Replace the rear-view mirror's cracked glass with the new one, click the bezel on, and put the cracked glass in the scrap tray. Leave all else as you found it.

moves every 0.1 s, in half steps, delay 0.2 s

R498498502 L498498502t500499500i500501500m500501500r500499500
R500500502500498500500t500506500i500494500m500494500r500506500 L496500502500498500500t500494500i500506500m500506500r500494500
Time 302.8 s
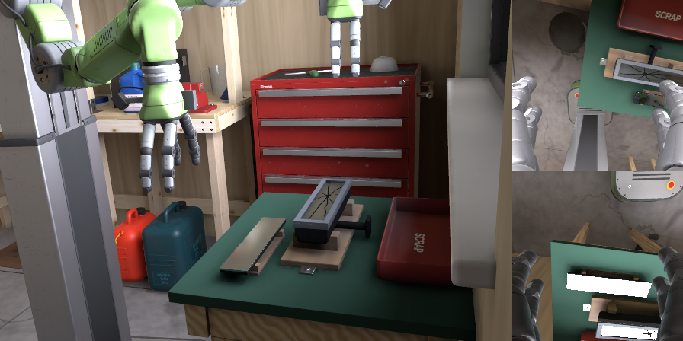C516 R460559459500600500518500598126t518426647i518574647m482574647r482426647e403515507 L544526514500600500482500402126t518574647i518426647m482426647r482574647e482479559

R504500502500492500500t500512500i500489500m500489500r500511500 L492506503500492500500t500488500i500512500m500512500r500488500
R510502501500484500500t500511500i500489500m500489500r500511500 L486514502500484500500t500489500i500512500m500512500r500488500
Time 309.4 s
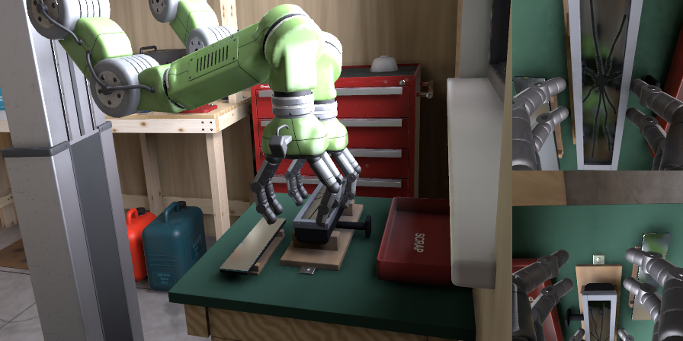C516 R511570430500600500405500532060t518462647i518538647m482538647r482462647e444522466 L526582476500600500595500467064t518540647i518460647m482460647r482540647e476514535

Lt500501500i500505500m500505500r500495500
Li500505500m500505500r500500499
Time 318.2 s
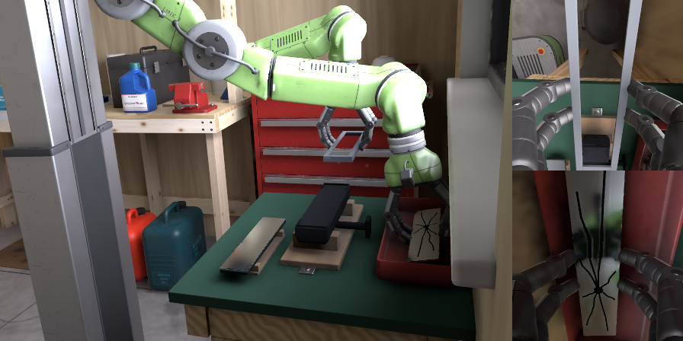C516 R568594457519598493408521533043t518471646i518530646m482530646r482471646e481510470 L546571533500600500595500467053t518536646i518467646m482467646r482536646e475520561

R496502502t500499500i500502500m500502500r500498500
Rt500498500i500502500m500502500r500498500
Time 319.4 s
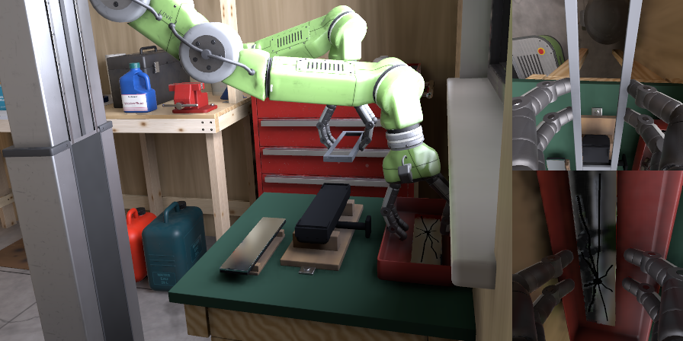C516 R566590458520598493408521533054t518466647i518536647m482536647r482464646e477512471 L546571533500600500595500467053t518536646i518467646m482467646r482536646e475520561

R439462499502500504500
R421458493503500508500
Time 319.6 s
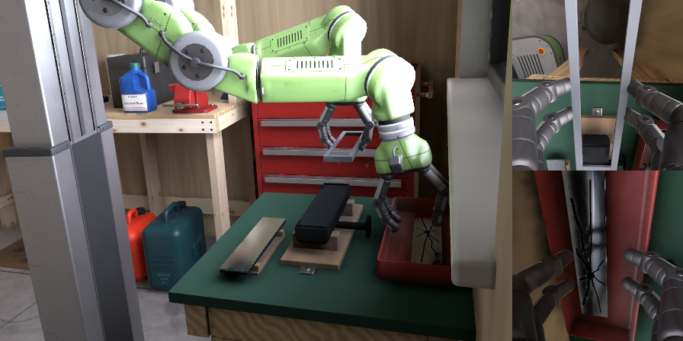C516 R561586459520598493408521533054t518466647i518535647m482535647r482465646e472515471 L546570533500600500595500467053t518536646i518467646m482467646r482536646e475520561

R406460488503500510500
R398466487503500510500
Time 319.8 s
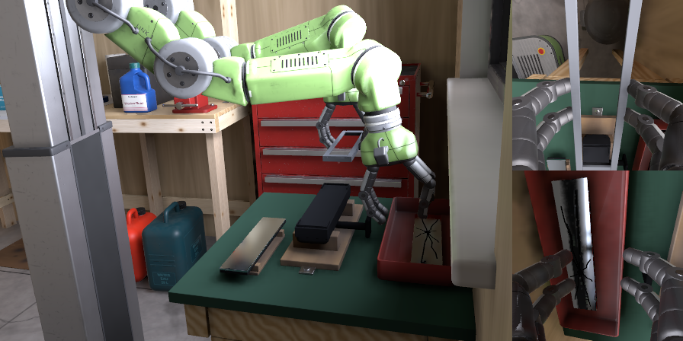C516 R553581458518598494408519533054t518466647i518535647m482535647r482465646e465518471 L546571533500600500595500467053t518536646i518467646m482467646r482536646e475520561

R394478486503500512500t500496500i500503500m500503500r500497500e430522502
R392490486503500512500e432520504
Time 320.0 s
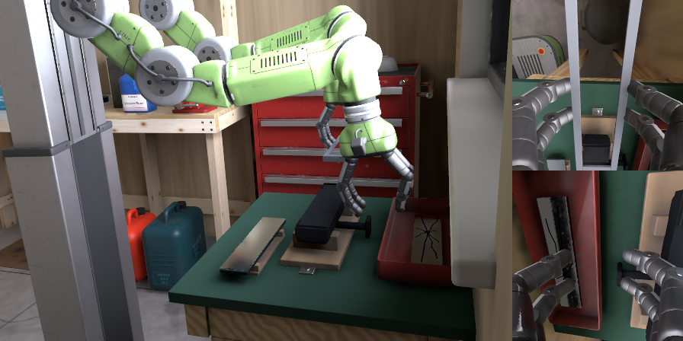C516 R542577457515599495407516533054t518466647i518535647m482535647r482465646e456521472 L546571533500600500595500467053t518536646i518467646m482467646r482536646e475520561

R392498486503500512500t500497500m500503500e430516506
R390500488506500513500
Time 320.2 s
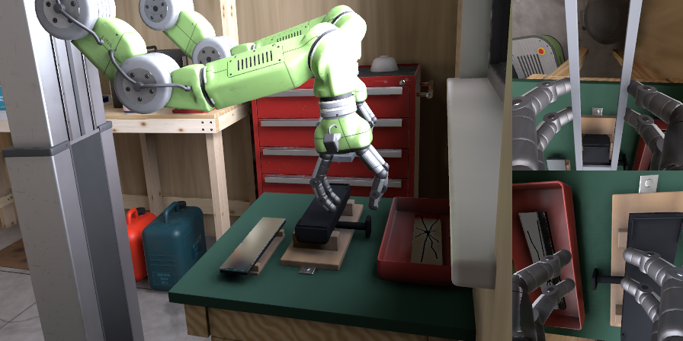C516 R530576455512599496407512534058t518463647i518537647m482536647r482464646e448523472 L546571533500600500595500467053t518536646i518467646m482467646r482536646e475520561

R390506488504500514500
R390512486503500512500
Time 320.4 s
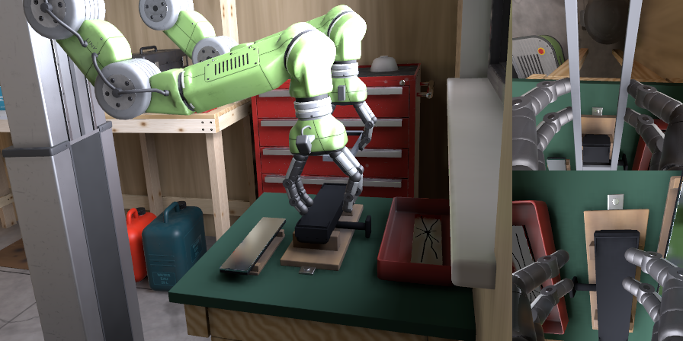C516 R518576454508600498406508534060t518462647i518538647m482537647r482463646e439525473 L546571533500600500595500467053t518536646i518467646m482467646r482536646e475520561

R396522487503500508500
R406534490503500506500
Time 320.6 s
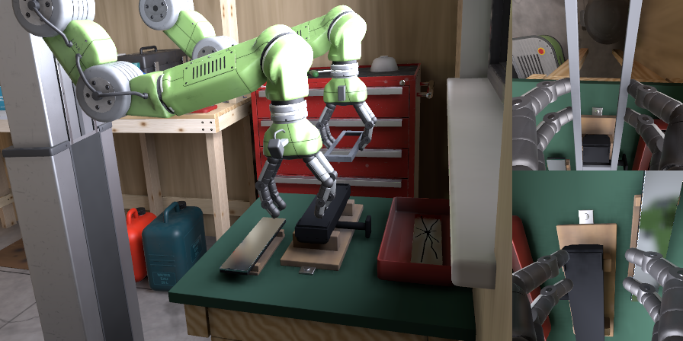C516 R507577452504600499406504534060t518462647i518538647m482538647r482462646e431525475 L546571533500600500595500467053t518536646i518467646m482467646r482536646e475520561

R425536492501500506500
R449526494
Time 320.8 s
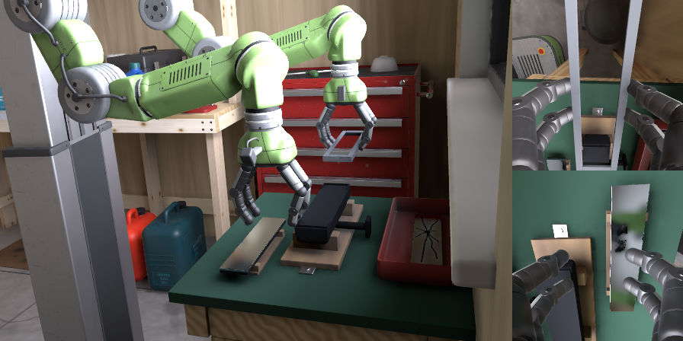C516 R496581451502600500406502534060t518462647i518538647m482538647r482462646e423526477 L546570533500600500595500467053t518536646i518467646m482467646r482536646e475520561

R472514497
hold
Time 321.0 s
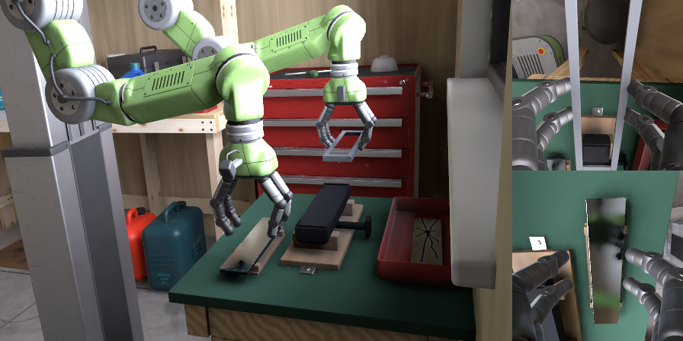C516 R490584450501600500406501534060t518462647i518538647m482538647r482462646e419526479 L546570533500600500595500467053t518536646i518467646m482467646r482536646e475520561

hold
hold
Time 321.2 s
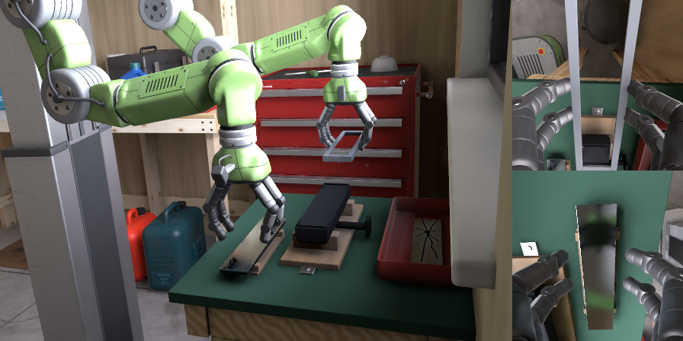C516 R489584450501600500406501534060t518462647i518538647m482538647r482462646e418526479 L546571533500600500595500467053t518536646i518467646m482467646r482536646e475520561

R502506514500498502500
R507512529
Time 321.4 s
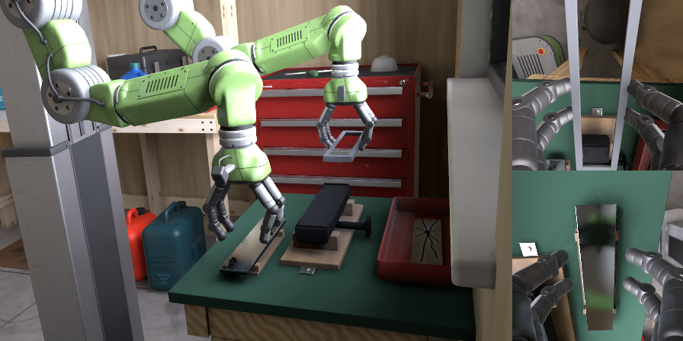C516 R490585450501600500406501534060t518462647i518538647m482538647r482462646e418526479 L546571533500600500595500467053t518536646i518467646m482467646r482536646e475520561

R513522541
R515528545
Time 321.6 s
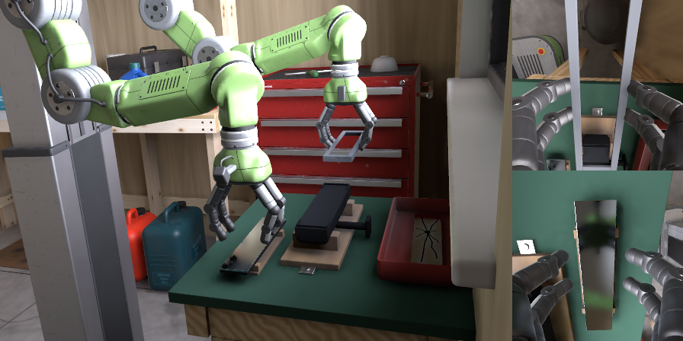C516 R490586453500600500406500533060t518462647i518538647m482538647r482462646e418526479 L546570533500600500595500467053t518536646i518467646m482467646r482536646e475520561

R509530531
R504528514t500503500i500497500m500497500r500502501
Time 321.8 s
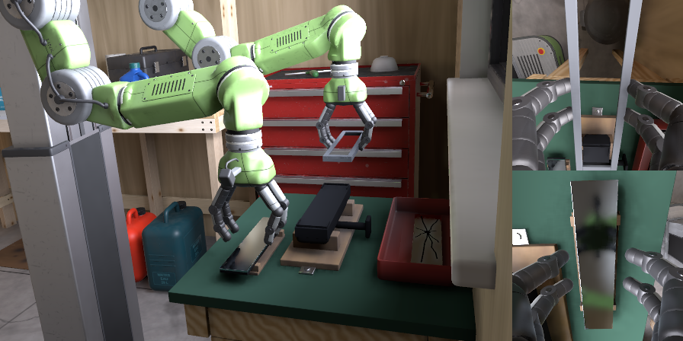C516 R492589458499600500406499533060t518462647i518538647m482538647r482462646e418526478 L546570533500600500595500467053t518536646i518467646m482467646r482536646e475520561

R498518504502500500500t500505500i500495500m500495500r500505501
R498506502t500505500i500495500m500495500r500505500
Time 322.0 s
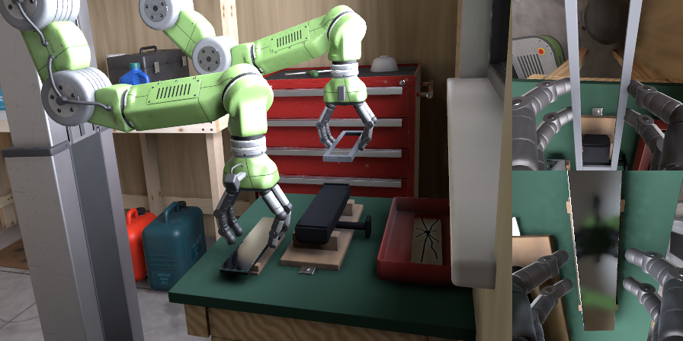C516 R493593460499600500406499533059t518463647i518537647m482537647r482463646e418527478 L546571533500600500595500467053t518536646i518467646m482467646r482536646e475520561

Rt500505500i500495500m500495500r500505500
Rt500505500i500495500m500495500r500505500
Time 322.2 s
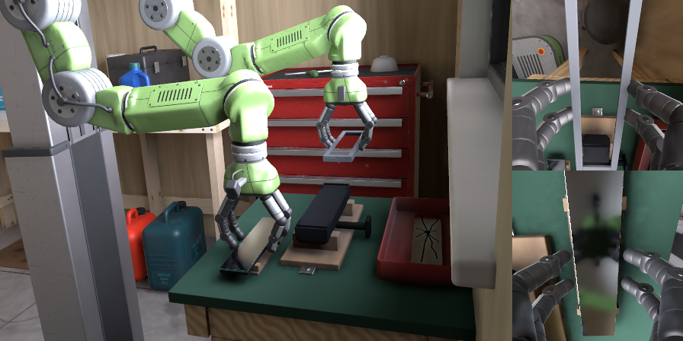C516 R493593460499600500406499533052t518466647i518534647m482534647r482466647e418527478 L546571533500600500595500467053t518536646i518467646m482467646r482536646e475520561

Rt500510498i500485497m500485497r500515497
Rt500523493i500467488m500467488r500534488
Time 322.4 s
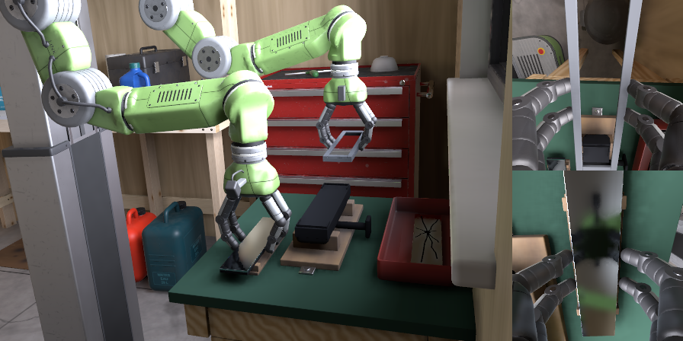C516 R493594460499600500406499533047t518469647i518532647m482531647r482468647e418527478 L546570533500600500595500467053t518536646i518467646m482467646r482536646e475520561

Rt500532487i500456479m500456479r500544479
Rt500526491i500464485m500464485r500537485
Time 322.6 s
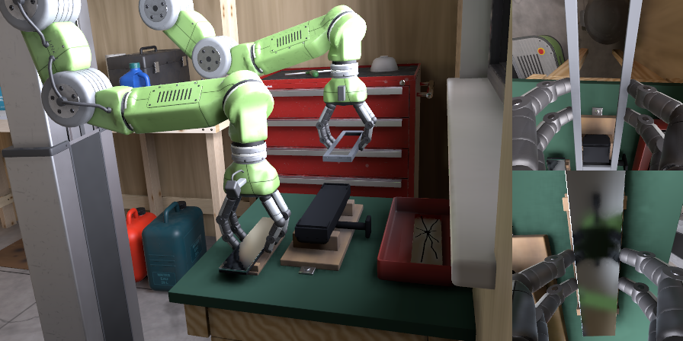C516 R493594460499600500406499533042t518471646i518529646m482529646r482471646e418527478 L546571533500600500595500467053t518536646i518467646m482467646r482536646e475520561

Rt500520493i500471489m500471489r500530489
Rt500516495i500476492m500476492r500524492
R500496500t500512497i500481495m500481495r500519495
R500488500t500511497i500483495m500483495r500517495
R500478502i500484496m500484496r500516496
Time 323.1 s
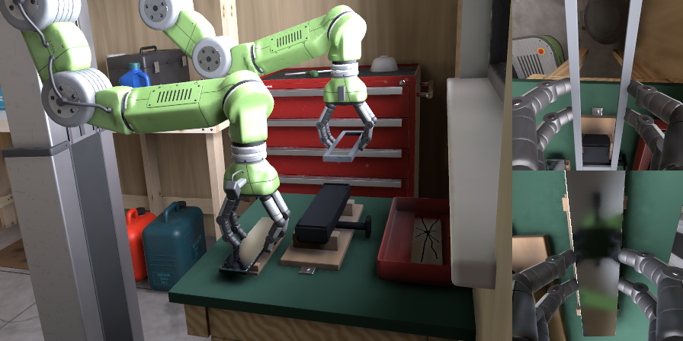C516 R493593460499600500406499533042t518471646i518529646m482529646r482471646e418527478 L546570533500600500595500467053t518536646i518467646m482467646r482536646e475520561

R504460504t500510497i500485496m500485496r500516496
R513440509t500511497
